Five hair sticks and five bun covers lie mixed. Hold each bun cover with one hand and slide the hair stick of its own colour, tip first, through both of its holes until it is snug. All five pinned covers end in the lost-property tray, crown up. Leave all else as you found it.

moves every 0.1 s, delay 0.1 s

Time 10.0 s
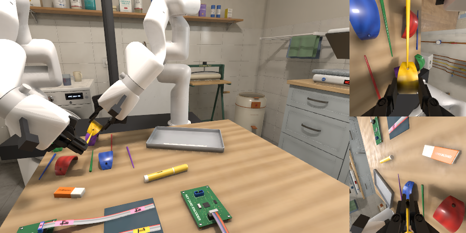C519 R439559362569571517431571484005e357457430 L435557400431571483431429483039e500452489

R495500522
R495499523
R495500523
R495501521
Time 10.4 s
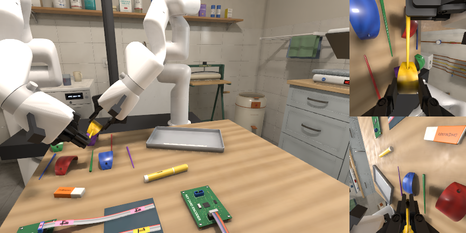C519 R437559370569571517431571484005e355455437 L435557400431571483432429483039e500452489

R496500517
R496500517
R496499520
R496500520
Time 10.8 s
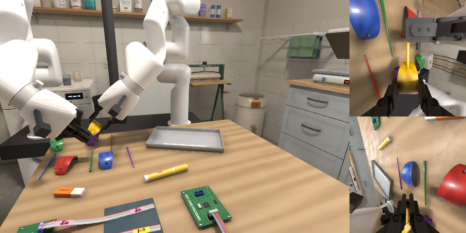C519 R435559378569571517431571484005e352453443 L435557401431571483431429483039e500452489

R496500519
R497500516
R497500512
R499500507
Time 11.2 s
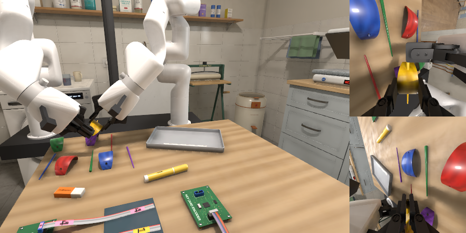C519 R433559385569571516431571484005e350452448 L434557401431570484431429483039e500452489

hold
hold
hold
R502501498
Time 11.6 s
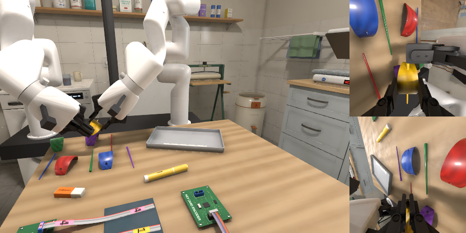C519 R433558386569571516431571484005e350452448 L434557401431570484431429484039e500452489

R503501494501499500514
R502500493
hold
hold
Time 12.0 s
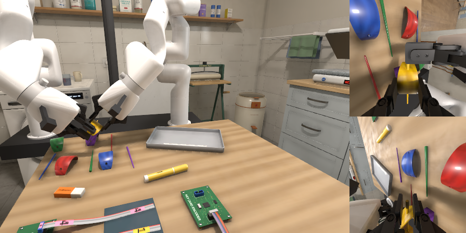C519 R434558384569571517431571484020e351452446 L435557400431571483432429483039e500452489

R499500500
R493493497500500501500 L503500501500499499500
R487488495499500503500 L507500502501498498500
R490491496497499508500 L513500503502496497500
R498500502496497513500 L520500503504494496500
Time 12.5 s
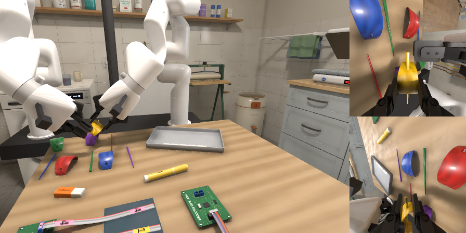C519 R430555382567573517429569483020e349452449 L436557401433572483431431481039e500452491

R506504506495496516500 L529500506505491495500
R508506506494496517500 L535499507506489494500
R511508508494496517500 L542500510508487492500
R512508507494497517500 L548500510509485490500
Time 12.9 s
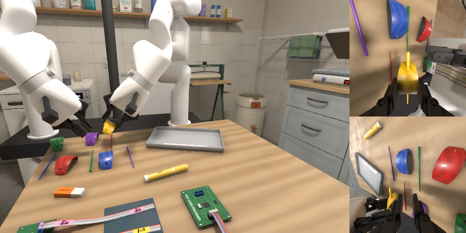C519 R432557384548587514417550475020e351452450 L449557404441578480429438466039e502452501

R515508508494497517500 L552499511509484490500
R518508508494497517500 L554500511510483489500
R525508510494496517500 L555501512511482489500
R533507513494496517500 L553501513511483489500
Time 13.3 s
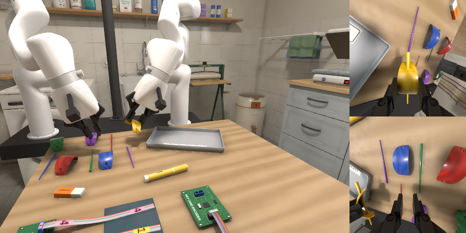C519 R439561388525597508409526468020e356453444 L471557408458588479433454442039e501454515

R539506513495497515500 L554502512510483489500
R541505513496498513500 L555502512510483489500
R534504510496498510500 L554503512511483489500
R525503507497499507500 L554503512511483489500
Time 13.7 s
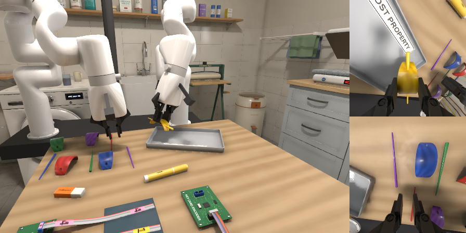C519 R455563393505600502407505463020e367458435 L493557414476596483445472421039e494457520

R512501503 L551503512510484489500
R505500500500500501500 L548503511509485490500
L541502510508487491500
L536502508507489492500
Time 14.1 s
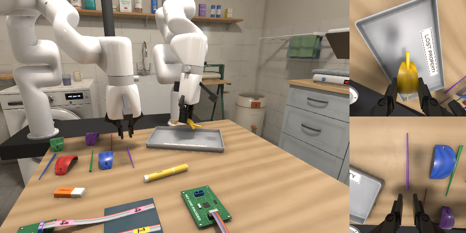C519 R460564395500600500407500462020e370460434 L514559419492599493462490408039e489456516

L527502506506491494500
L520501504504494496500
L510501502502497497500
L504500500
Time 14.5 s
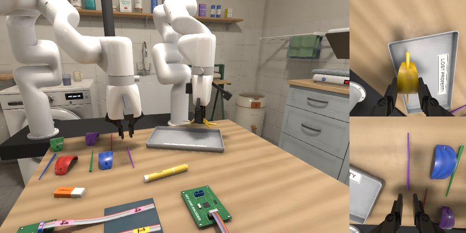C519 R460564395500600500407500462020e370460434 L525559422500600499472499404039e488455512

hold
hold
R500508500 L500507500
R500516500 L500514500501501501500
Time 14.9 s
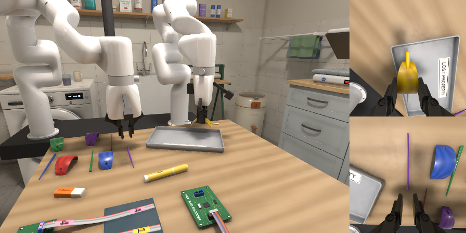C519 R460564394501600500407500462020e370460434 L525560421501600499473500404039e489455512

R499523501 L500520501
R500520500 L500517500
R500516501 L499514500
R499511500 L500509499
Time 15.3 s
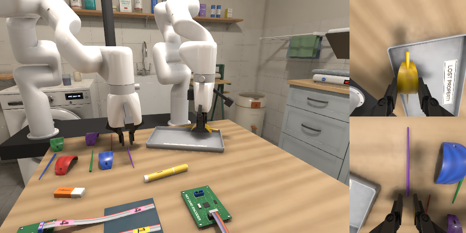C519 R460572395500600500407500462020e373462431 L525567422500600501472501404039e492454507

R500506500 L500506500
hold
hold
R500500500
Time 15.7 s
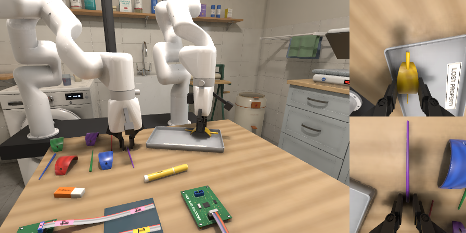C519 R460574395500600500407500462020e374463431 L525569421500600500472500404039e492453506

R500500500500500500480 L500500500500500500510
L500500500500500500508
hold
hold
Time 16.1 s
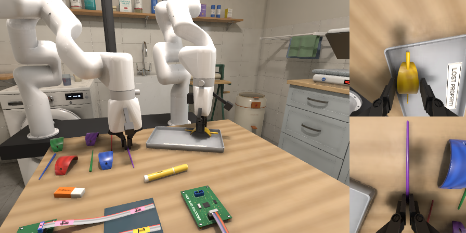C519 R459574395500600500407500462005e374463431 L525569421500600500472500404047e492453506

hold
hold
R500493500 L498494500500500500507
R499480500 L495482499500501500500
R492469498501500497500 L483477497499505500500e488506518
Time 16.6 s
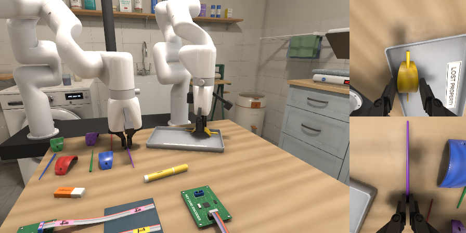C519 R459571395500600500407500462005e372462432 L524566421500600500472500404054e491454508

R477468496503499493500 L465484495500511500500
R459477493505499489500 L448493495501516500500
R450487491507498486500 L444497493500518500500
R445497491508498485500 L443501493500518501500
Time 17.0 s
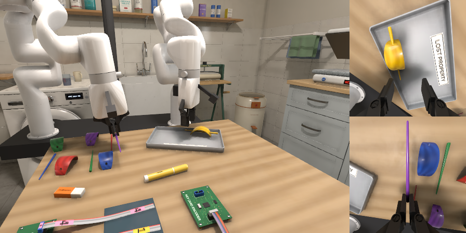C519 R446560392514599506409515460005e358454442 L506561419501600500453500412054e489456514

R444500489508498484500 L443502493500518501500
R443499490508498483500 L443501493500518500500
R443498491508498484500 L443500492500518500500
R444498490508498484500 L443501493500517501500
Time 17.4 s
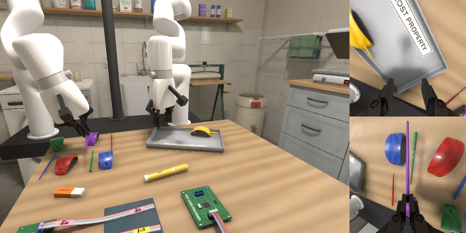C519 R422560388536592517417540461005e349452453 L482562416501600500432501426054e492454511

R444498490508497484500 L442501493500518501500
R446498491508497484500 L444501493500517501500
R446498491507498484500 L443501492500518501500
R453498492507498486500 L443501493500518500500
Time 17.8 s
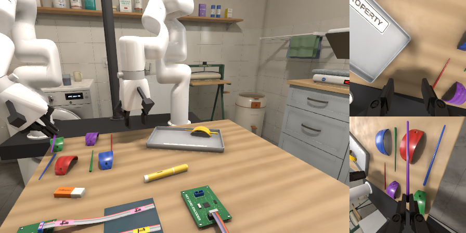C519 R400559384555579527430562464005e345452454 L458562412500600500416500446054e494452500

R463499493506498489500 L444501493500517500500
R477500496504498494500 L445501493500517501500
R488501498 L446500493499517501500
L452500494499515500500
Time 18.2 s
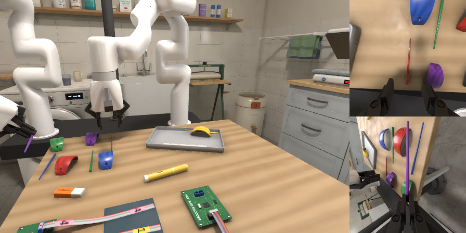C519 R389558382563571532438571466005e344452448 L435562409500600500405500469054e496453481

L464501496500511500500
L477501497500507501500
L490500499
hold
